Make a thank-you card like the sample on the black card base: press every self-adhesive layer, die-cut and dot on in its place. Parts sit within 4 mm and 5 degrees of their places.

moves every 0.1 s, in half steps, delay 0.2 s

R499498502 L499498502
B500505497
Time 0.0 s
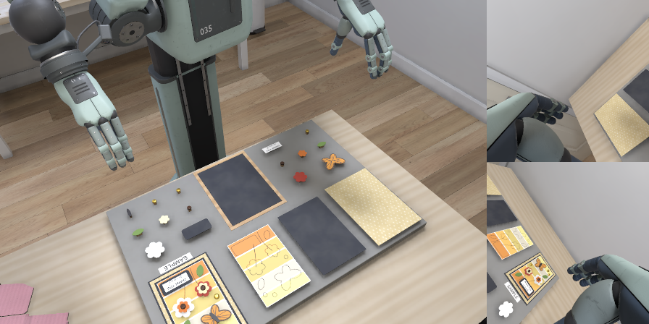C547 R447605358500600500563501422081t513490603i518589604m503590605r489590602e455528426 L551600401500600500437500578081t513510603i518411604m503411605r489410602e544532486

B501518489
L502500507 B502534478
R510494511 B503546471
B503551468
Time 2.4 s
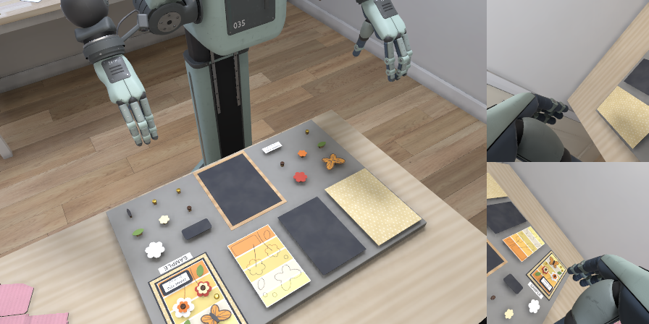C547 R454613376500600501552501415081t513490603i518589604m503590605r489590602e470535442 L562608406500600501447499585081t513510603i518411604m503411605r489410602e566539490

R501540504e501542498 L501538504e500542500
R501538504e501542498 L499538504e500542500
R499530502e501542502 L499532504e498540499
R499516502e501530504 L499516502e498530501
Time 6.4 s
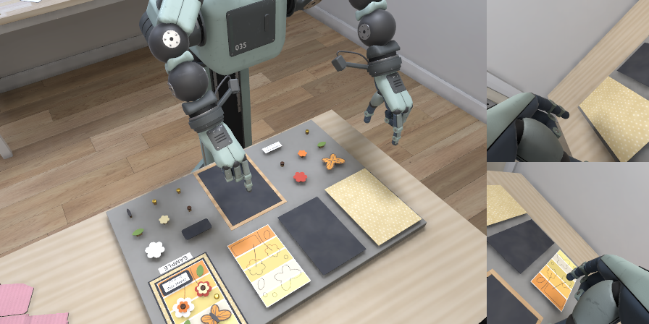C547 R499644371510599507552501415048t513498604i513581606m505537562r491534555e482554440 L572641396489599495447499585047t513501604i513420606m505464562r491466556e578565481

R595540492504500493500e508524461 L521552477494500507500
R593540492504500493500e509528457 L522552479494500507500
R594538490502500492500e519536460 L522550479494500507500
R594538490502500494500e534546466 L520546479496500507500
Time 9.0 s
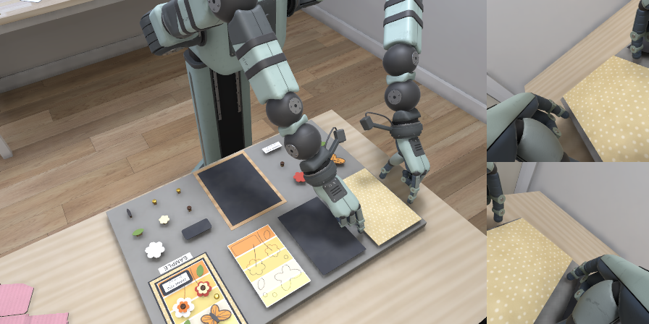C547 R551672366521597514552501415048t513498604i513581606m505537562r491534555e494577421 L583672384478597488448499585049t513502604i513420606m505464562r491466556e587587470

L494502500
R503500503e496506491 L494502500
R503500503e492506490 L494500498
R501498502e492504490 L494500498
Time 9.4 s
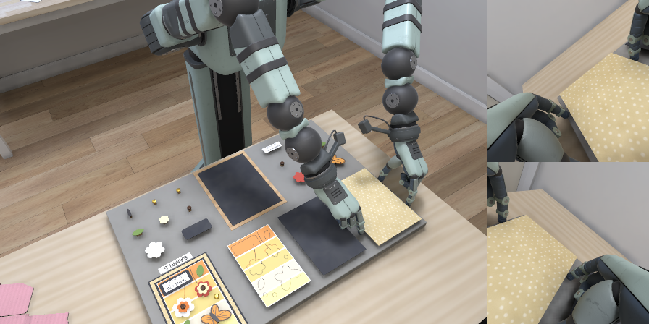C547 R551673367521597514553501415048t513498604i513581606m505537562r491534555e494577420 L582673384478597487447499585049t513502604i513419606m505464562r491466556e587588470

R501496504e495502495 L494496500i499500500
R501492502 L496494501
Ri500499500
Rt501500501
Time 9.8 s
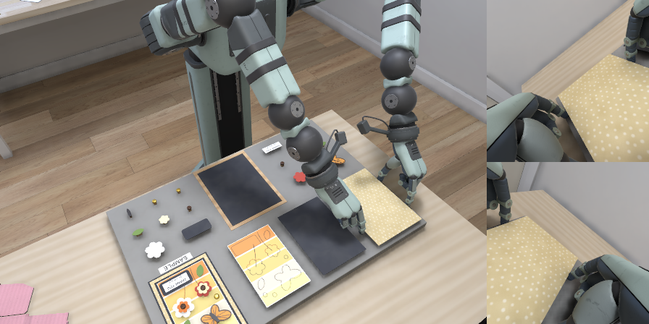C547 R552673367520597514553502415048t512498604i513581606m505537562r491534555e493577419 L581672383478597488448499585049t512503604i512419605m505464562r491466556e587588470

Li501500500
Ri500500499 Lt501499501
hold
R499496502i500499500 L498494501
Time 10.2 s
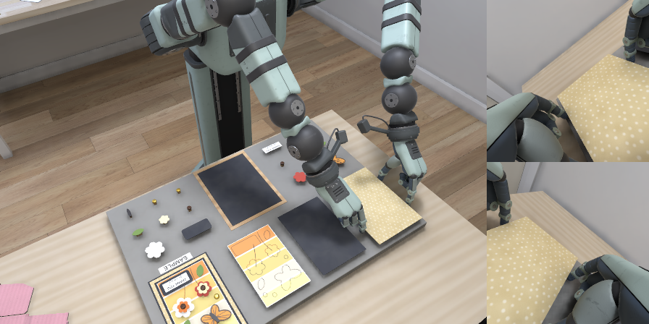C547 R552672367521597514553501415048t512497605i512580605m505537562r491534555e493577419 L581672383478597488448499585049t512503604i512419605m505464562r491466556e587588470

R499492504t501502500m500500499r500500499 L498492501t502499500
R499488504 L498488501t501500500i500501500r500500499
R499486502 L499488502m500500499
R498488501 L499486502
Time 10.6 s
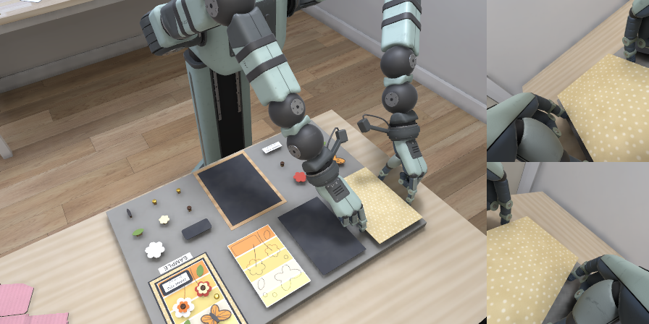C547 R552671367521597514553501415047t512499605i512580605m505537562r491534555e493576420 L581671383478597488448499585048t512502605i512419605m505464562r491466556e587587470

R498490501t501500500 L498488501r500500499
R498492501 L498492501m500500499
R499494502 L498496501
R499496502
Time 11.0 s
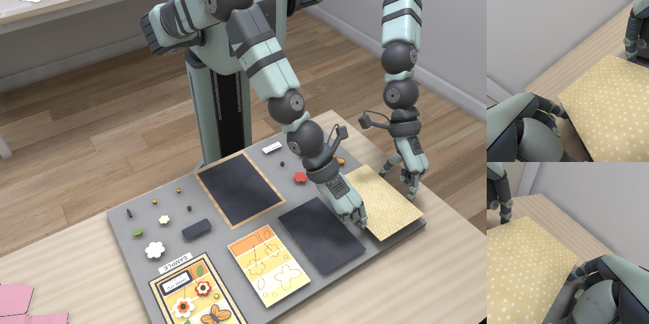C547 R552669367521597514553501415047t512499605i512580605m505537561r491534555e492575420 L581669383478597488448499585048t512502605i512420605m505464561r491466554e586586471

Ri501500500
hold
hold
B498498500
Li501501500 B493492500
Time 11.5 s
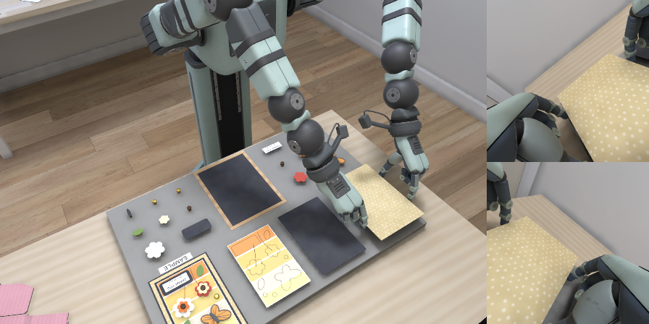C547 R552669367521597514553501415047t512499605i513580605m505537561r491534555e492575420 L582669383478597488448499585048t512502605i512420605m505463561r491466554e586586471

B484484500
B476475500
Lt501499500 B468467500
B462460500
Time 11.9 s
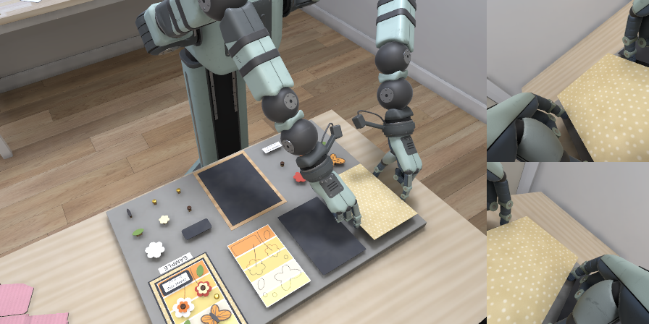C547 R545669369520597514553502415047t512499605i513580605m505537561r491534555e484574422 L574669385478597488448499585048t512502605i512420605m505463561r491466554e578585473

B458456500
B455453500
B454452500
B454452500
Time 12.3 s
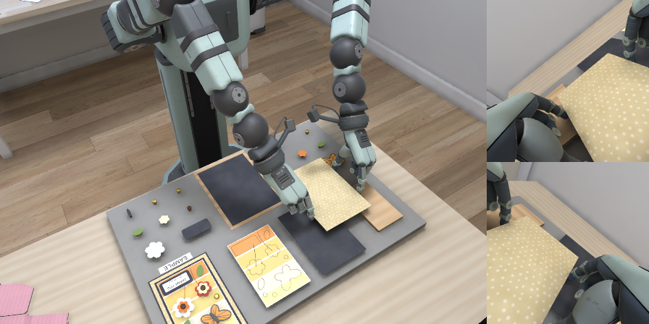C547 R519669374521597514553501415047t512499605i513580605m505537561r491534555e460574428 L549669391478597488448499585047t512502605i512420605m505463561r491466554e554585478

B456454500
B458457500
B463462500
Lm500500501 B470469500
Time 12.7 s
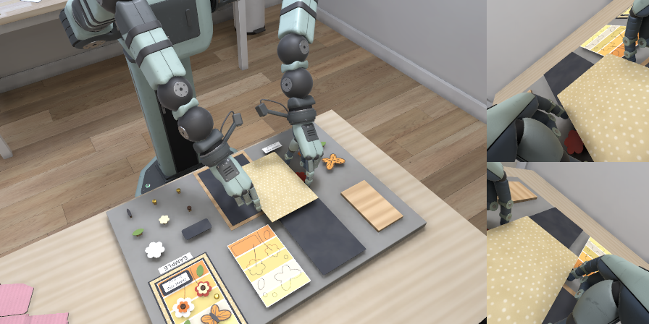C547 R493669380521597514553501415047t512499605i513580605m505537561r491534555e433575433 L522669397478597488448499585047t512502605i512420605m505463561r491466554e527586484

B478476500
B485484500
hold
hold
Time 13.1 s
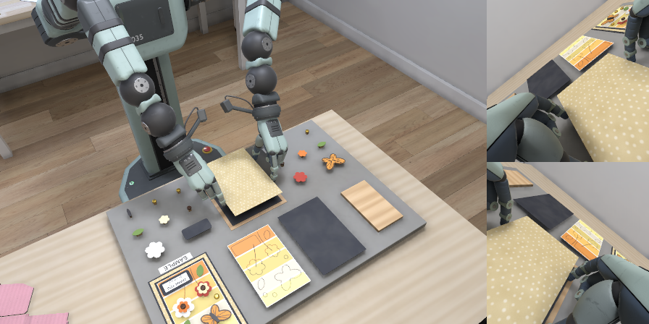C547 R478669383521597514553501415047t512499605i513580605m505537561r491534555e419575436 L507669400478597488448499585047t512502605i513420605m505464562r491466554e513586487

hold
Lr500500501
hold
hold
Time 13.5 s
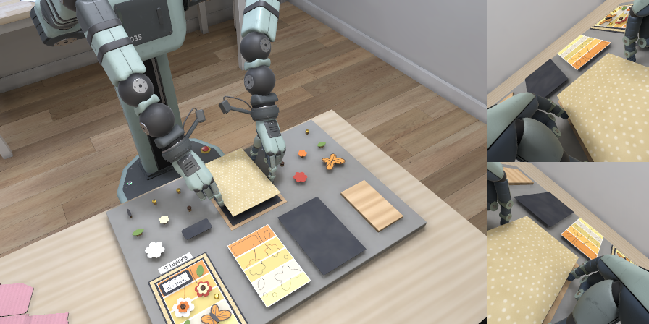C547 R479669383520597514553502415047t512499605i513580605m505537561r491534555e418575437 L508669400478597488448499585047t512502605i513420605m505464562r491466554e513586487

hold
hold
hold
hold
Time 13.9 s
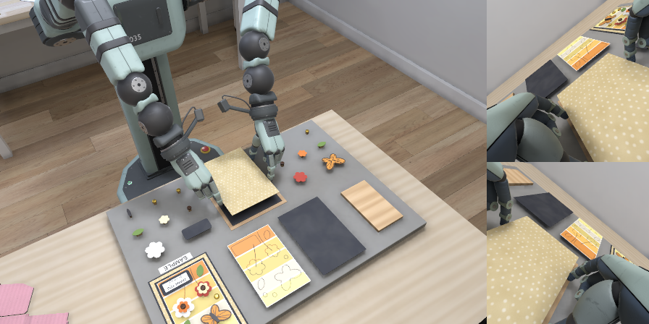C547 R478669383521597514553501415047t512499605i513580605m505537561r491534555e418575437 L507669400478597488448499585047t512502605i513420605m505464562r491466555e512586487

hold
R498500499 L498502501
R499504498 L498504501
R501510496 L498508499
R501510496 L499510498
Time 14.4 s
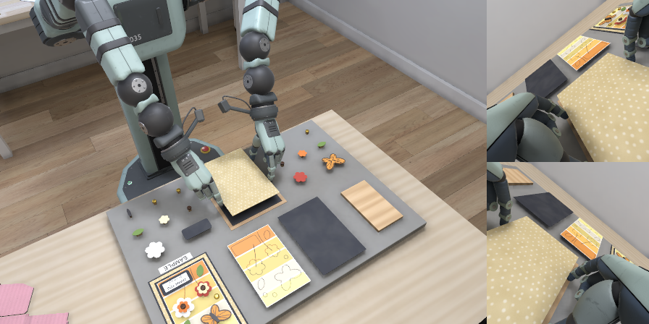C547 R478669383521597514553501415047t512499605i513580605m505537561r491534555e418575436 L507669400478597488448499585047t512502605i513420605m505464562r491466555e512586487

R498510499 L498510499
R498508501 L499508502
L499504502
R498502501 L499502502
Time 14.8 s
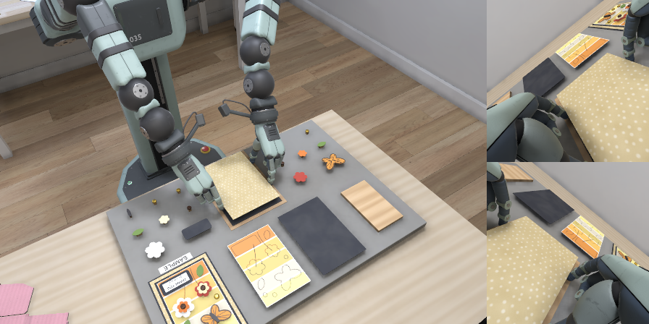C547 R478672382521597514553501415047t512499605i513580605m505537561r491534555e419577435 L507672399478597488448499585047t512502605i513420605m505464562r491466555e512587486

R494500498 L505500505
R489500495t501500500 L508500508i500499500
R487498494t501499500i500501500 L510498509t501501500
R490496497t500498500i499502500m500500501r500500501 L507496506i500498500
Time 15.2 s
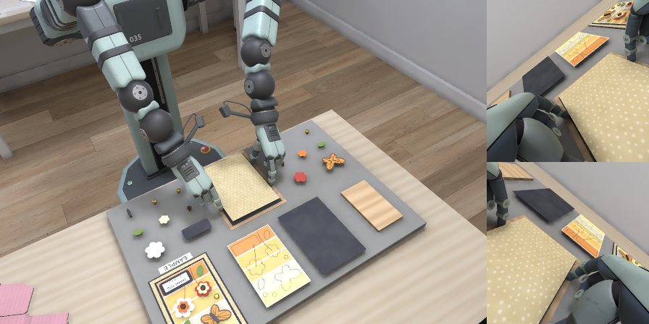C547 R477672382521597514553501415047t512499605i513580605m505537561r491534555e418577435 L509672400478597488448499585047t512502605i513420605m505464562r491466555e513588487

R499490504i500503500 L501488502t500502500i500498500m500500501
R506486508t500498500i500502500 L494484500
R517488515 L481488493
R524494517 L472496488
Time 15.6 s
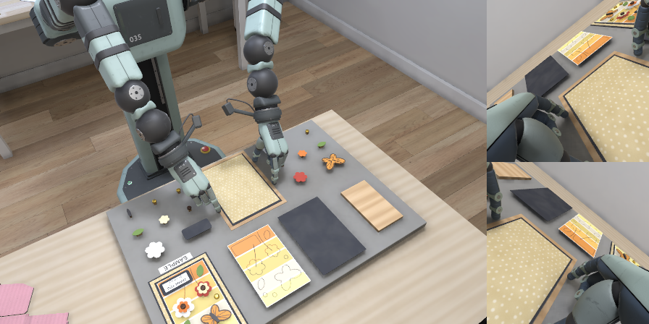C547 R477671382521597514553501415051t512496605i513583605m505537562r491534555e418576435 L509670400478597488448499585051t513503605i513418605m505464562r491466555e513586487

R517500513 L480500490
L491500495
hold
R499498502
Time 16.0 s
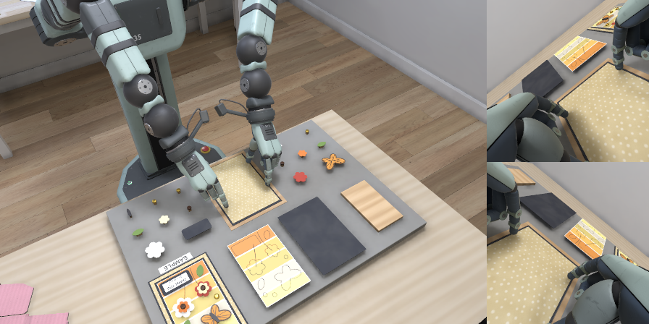C547 R480670384521597514553501415051t513496605i513583605m505537562r491534555e420576437 L506670398478597488448499585051t512504605i513418605m505464563r491466555e511587485

hold
R499506504 L499506502
R499514504 L498512499
R499514504 L498512499
R499508502 L500508500
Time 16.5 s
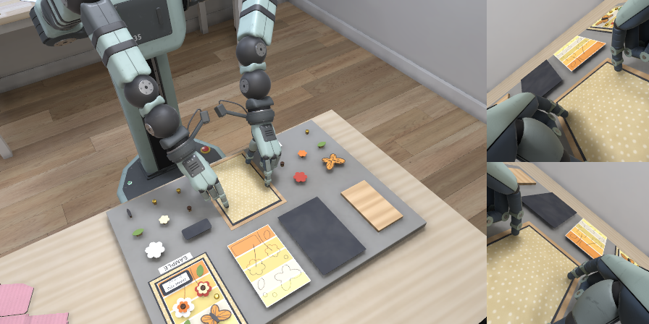C547 R481672384520597514553502415051t513496605i513583605m505537562r491534555e420577436 L505672398478597488448499585051t512504605i513418605m505464563r491466555e511587485

R498504501
hold
Rt500501500
hold
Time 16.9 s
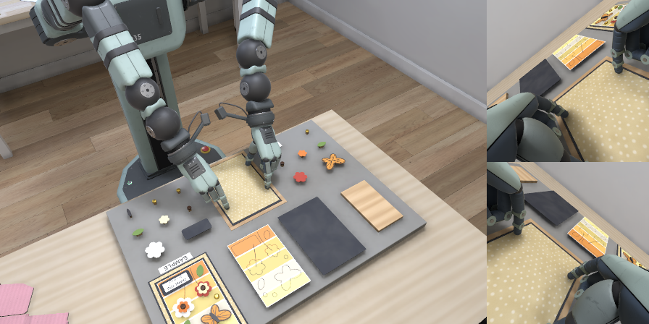C547 R481673384521597514553501415052t513495605i513583605m505537562r491534555e420578436 L505672398478597487448499585052t513504605i513418605m505464563r491466555e511588484

R498502501t500499500i500502500 Lt500501500i500498500
R498494501t499499500 L497496503i500497500
R498484501t499502500i499498500 L499486504t500499500i500502500
R494476498t500502500i500497500 L505476505i500503500
R489474495500500500500t500501500i500498500m500500499r500500499 L511474507500500500500m500500499
R487478494m501500500r500499500 L511478507m500500499
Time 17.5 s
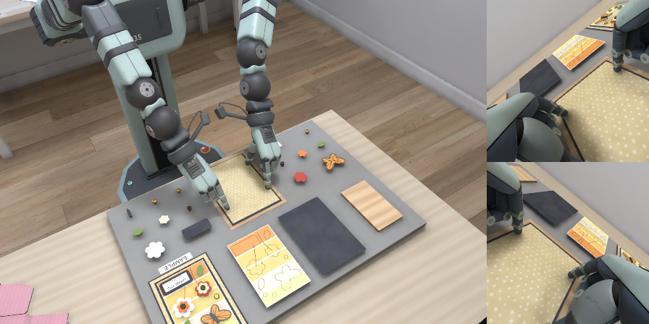C547 R481671384520597514553502415051t512496605i512583605m505537562r491534555e420576437 L506671398478597488448499585051t513504605i513418606m505464563r491466555e511586485

R491484495t500501500i500499500m500500499r501500500 L509486506t500499500i500502500
Rr500500499 L505492503
R498496499t500501500m500500501r500501500 Li500501500m500500501
R498498501m500500501r500500501 Li500499500
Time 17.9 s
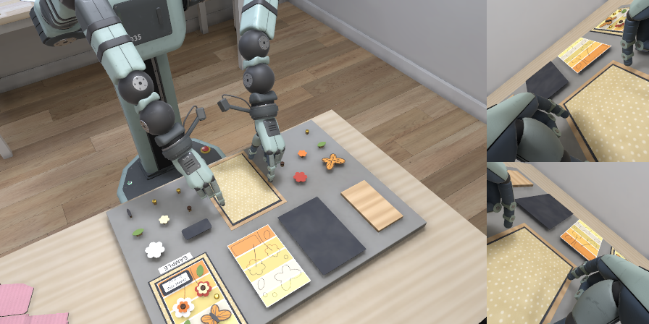C547 R479667383520597514553502415049t513497605i513581605m505537562r492534555e418574437 L508667399478597488448499585049t513503605i513420605m505464562r491466555e512585487

Rr500500501
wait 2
L498498501 B502501500
B509504500
B519507500
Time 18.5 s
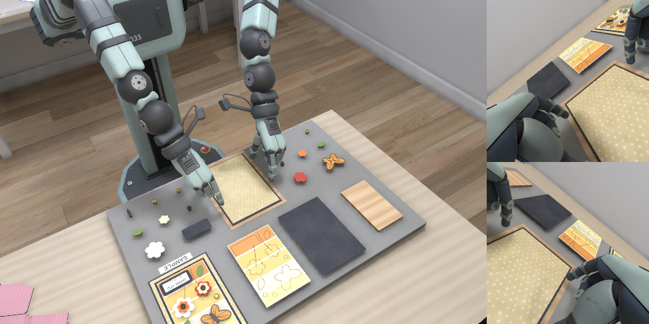C547 R479667383520597514553502415048t513498605i513580605m505537562r492534556e418574437 L508667399478597488448499585049t513503605i513419605m505464563r491466555e512585487

B528511500
B536515500
B543518499
B548519499
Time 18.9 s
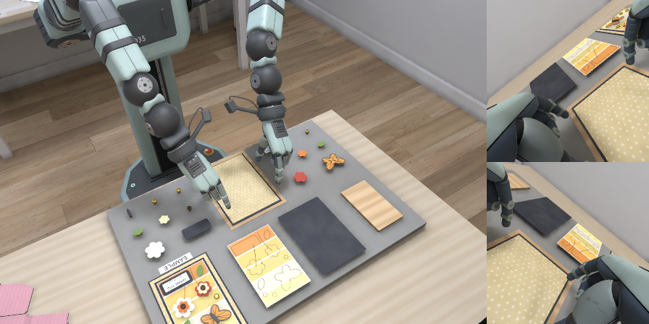C547 R486667377520597515553502415048t513497605i513580605m505537562r492534556e427575430 L515667393478597488448499585049t513503605i513419605m505464563r491466555e521585480

B550520500
B550520500
B548519499
B544518499
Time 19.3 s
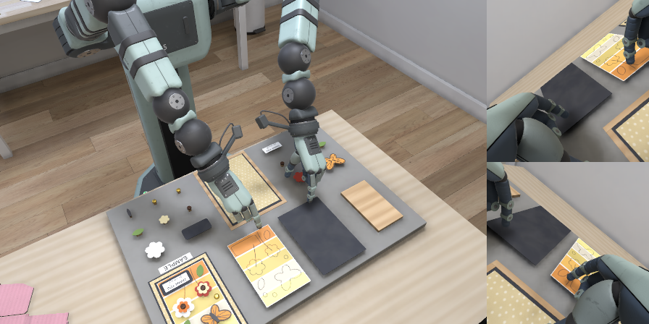C547 R504667364520597515553502415048t513497605i513580605m505537562r492534556e445574416 L533667380478597488448499585049t513503605i513419605m505464563r491466555e539585466

B538516500
B531512500
B522508500
B512505500
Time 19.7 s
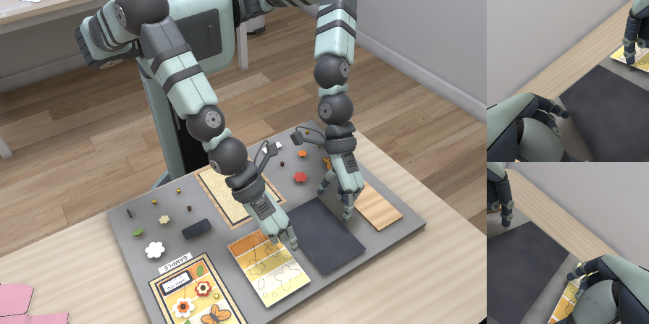C547 R519667352520597515552502415048t513497605i513580605m505537562r492534556e459574406 L548667368478597488448499585049t513503605i513419605m505464563r491466555e553584456

hold
hold
hold
hold
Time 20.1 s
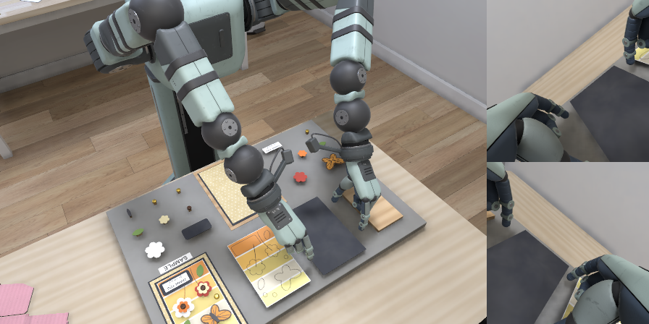C547 R523667349520597514552502415048t513497605i513580605m505537562r492534556e462574404 L552667366478597488448499585049t513503605i513419605m505464563r491466555e556584454

hold
hold
hold
hold
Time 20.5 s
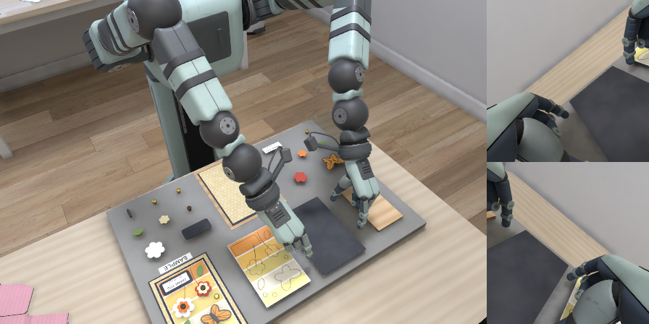C547 R522667349520597515552502415048t513497605i513580605m505537562r492534556e462574404 L552667366478597488448499585049t513503605i513419605m505464563r491466555e556585454

R498510499 L496508501
R497522497 L494520498
R497526497 L495526497
R500520500 L497522497
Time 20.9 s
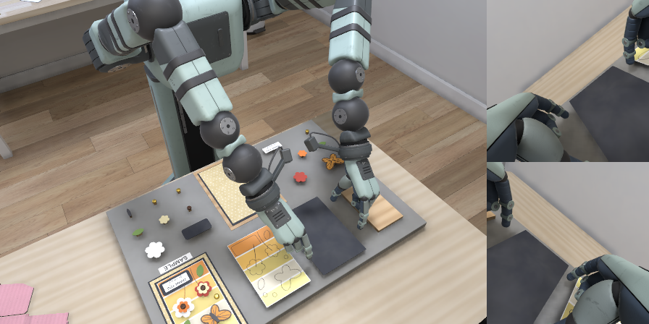C547 R522668349520597514552502415048t513497605i513580605m505537562r492534556e462576403 L551668366478597488448499585049t513503605i513419605m505464563r491466555e556586453

R501512502 L498514501
R501506504 L495506503
R503504505 L494502500
R503502505 L492502498
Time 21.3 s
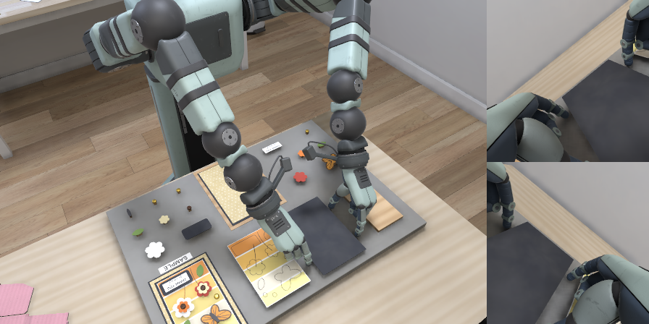C547 R523672349520597515552502415048t513497605i513580605m505537562r492534556e463578402 L551672365478597488448499585049t513503605i513419605m505464563r491466555e556588451

R503498505 L494500498
hold
R501494502 L498496501
R501492502 L498492501
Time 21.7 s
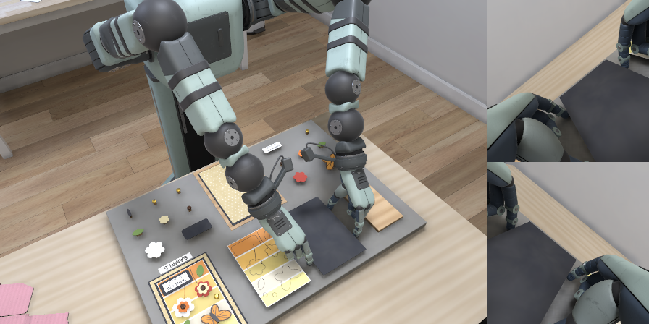C547 R523673349520597514552502415048t512498605i512581605m505537562r492534556e464578402 L550673364478597488448499585049t512503605i513419605m505464563r491466555e555588451

hold
Rt501501500
hold
Rt502501500 Lt501500499
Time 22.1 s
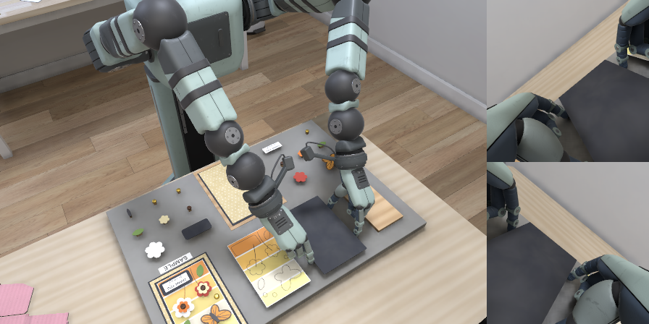C547 R524672350520597514552502415048t512498605i512581605m505537562r492534556e464578402 L550672364478597488448499585049t512503605i513419605m505464563r491466555e555588451

R498498501
R498494501 L498496501
R499492502t502500500 L498492501t501499500
R499490502 L498488501t501500500
R499488502i501501500 L498488501
R499488502t502499500 L498488501
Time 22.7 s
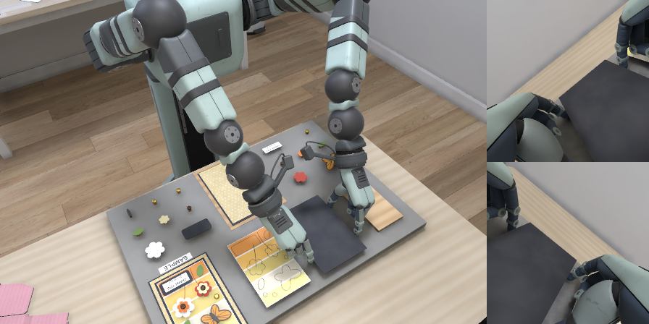C547 R523671350520597515552502415048t512498604i512581605m505537562r492534556e463577403 L550671364478597488448499585048t512502604i513419605m505464563r491466555e555587451

R499488502 L498490501t502499501
L498492501
R499496502
R499498502
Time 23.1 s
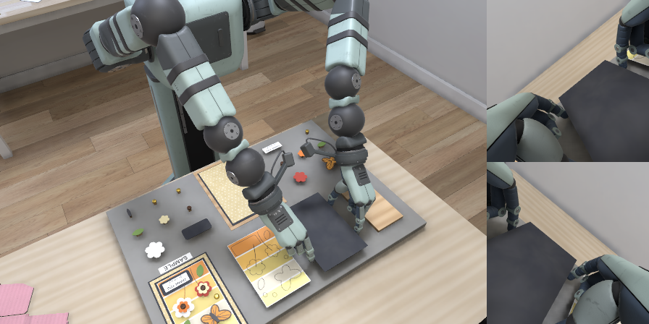C547 R523669349520597514552502415049t512498604i513581605m505537562r492534556e463576403 L550669364478597488448499585048t512502604i512419605m505464563r491466555e555586452

hold
Rt502500500i500499500
Lt502500500
hold
Rt502501500 B499500500
Lt502500500 B498499500
B496498500
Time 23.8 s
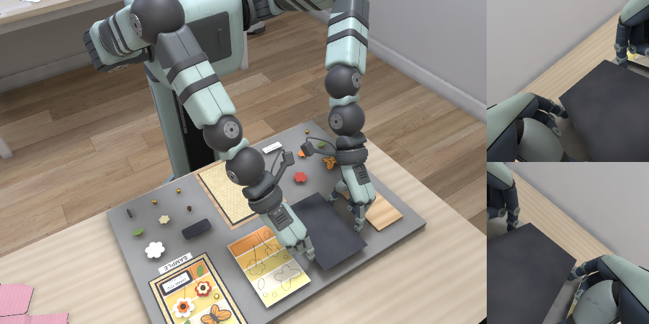C547 R524669349520597514552502415049t512497604i512580605m505537562r492534556e463576403 L550669364478597488448499585048t512502605i512419605m505464563r491466555e555586452

L498496501 B495498500
B494498500
Ri501501500 B493497500
Lt502500500 B492497500
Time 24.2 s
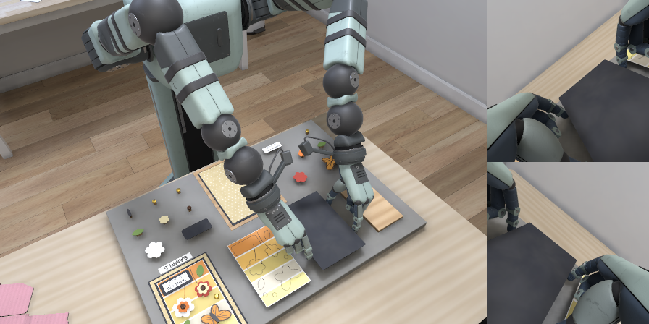C547 R522669350520597514552502415048t513498604i512580605m505537562r492534556e461576404 L548669365478597488448499585048t512502604i512419605m505464563r491466555e553586453

B491497500
B490496500
B490496500
B490496499
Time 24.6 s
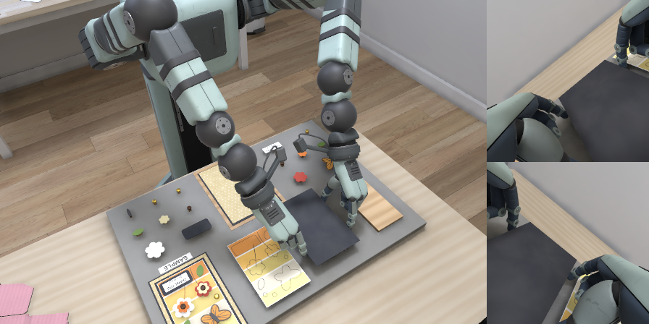C547 R519669353520597514552502415048t513498604i513581605m505537562r492534556e458576407 L546669368478597488448499585048t512502604i512419605m505464563r491466555e550586456

B490496499
B491496500
Ri500499501 B491497500
B492497500
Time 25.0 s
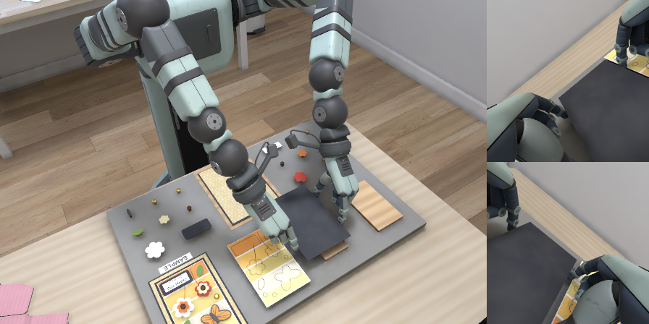C547 R515669355520597514552502415048t513498604i513581605m505537562r492534556e454576410 L542669370478597488448499585048t512502604i512419605m505464563r491466555e546586458

B493497500
Ri500499500 B494498500
Ri500499500 Lt503500500 B495498500
Rt502500500 B497499500
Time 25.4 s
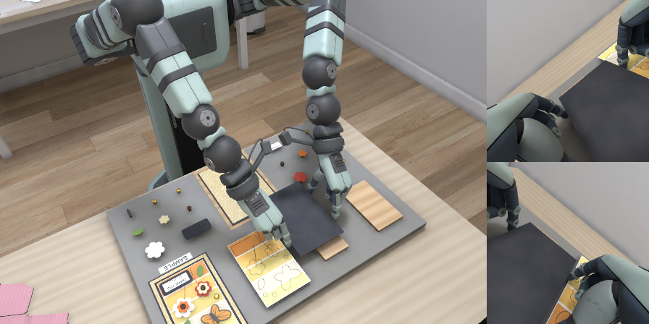C547 R513669358520597514552502415048t513498604i512581606m505537562r492534556e452576412 L539669372478597488448499585048t512502604i512419605m505464563r491466555e544586460

Rt503500500i501501499
Rt503501500 B499500500
hold
Lt503499500 B497499500
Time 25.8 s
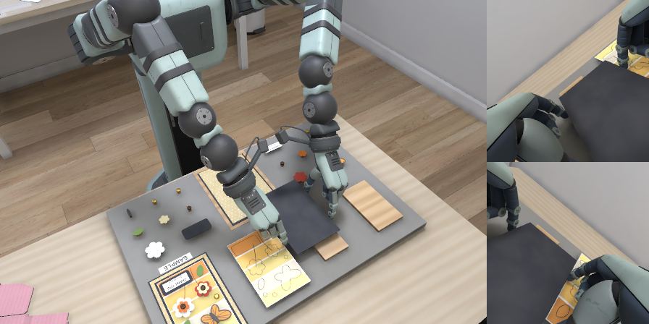C547 R512669358520597514552502415048t513498604i512580605m505537562r492534556e451576412 L538669373478597488448499585049t513502604i512419605m505464563r491466555e543586461

B496498500
B494497500
Lt503499500 B493497500
B492497499
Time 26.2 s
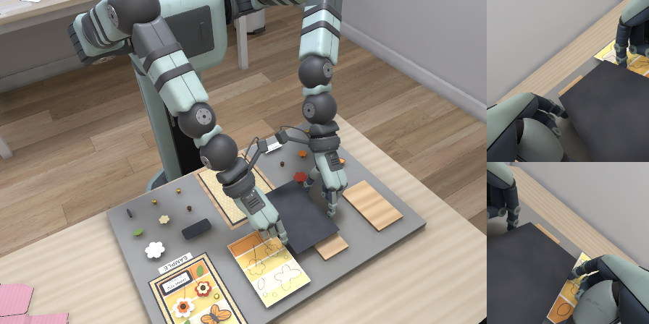C547 R511669359520597514552502415048t513499604i513581605m505537562r492534556e449576413 L537669374478597488448499585048t513502604i512419605m505464563r491466555e541586462

B492497499
Rt503501501i500499501 Li501500501 B491497500
B490496500
R499498504 Lt503499500 B490496500
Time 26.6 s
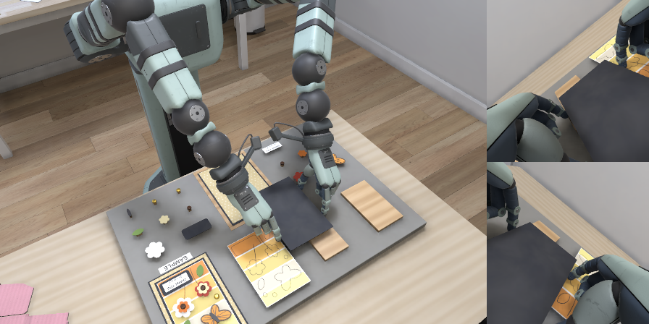C547 R507669361520597514552502415048t513499604i513581605m505537562r492534556e446576415 L534669376478597488448499586048t513501604i512419605m505464563r491466555e538586464

Li501502500 B490496500
Lt503499501i501503500 B491496500
Rt502500500i500501500 B491496500
Li500499500 B492497500
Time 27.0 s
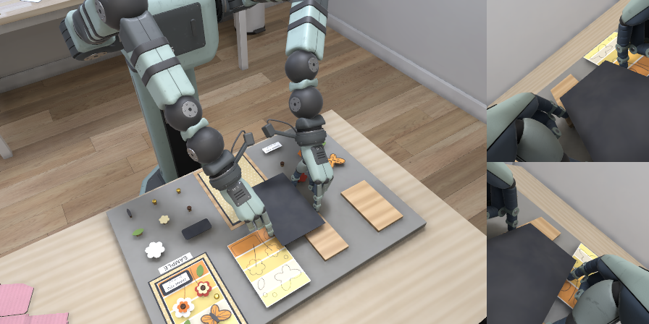C547 R504669364520597514552502415047t514499605i512581606m505537562r492534556e443576418 L530669379478597488448499586047t514501604i513420606m505464563r491466555e535586467

Lt502500500i500498499 B492498500
Rt500499500 B493498500
Rt499500500m500500499r500500499 B495498500
Li500499500 B496498500
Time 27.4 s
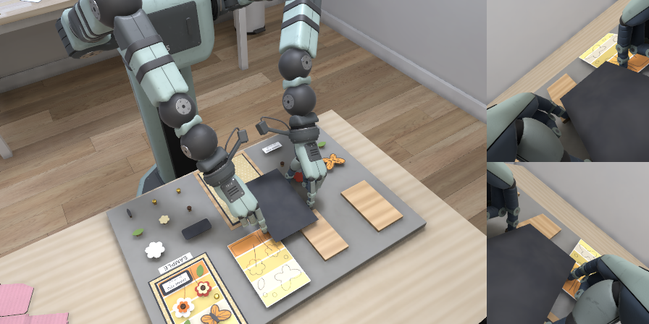C547 R501669366520597514552502415047t514499605i512582606m505537562r492534556e440576421 L528669381478597488448499585047t515501605i513419605m505464563r491466555e532586469

hold
Rm500500499r500500499 Lt501501500 B498499500
B492497500
B478492499
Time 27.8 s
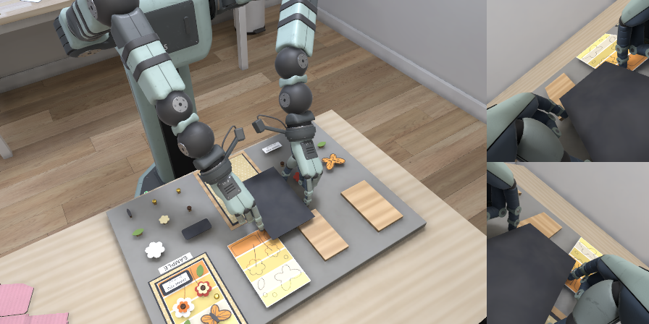C547 R500669367520597514552502415047t512499605i512582606m505537562r492534555e439576421 L526669382478597488448499586047t515501605i513419605m505464563r491466555e531586470

B464486499
B455482499
B455482499
B463486499
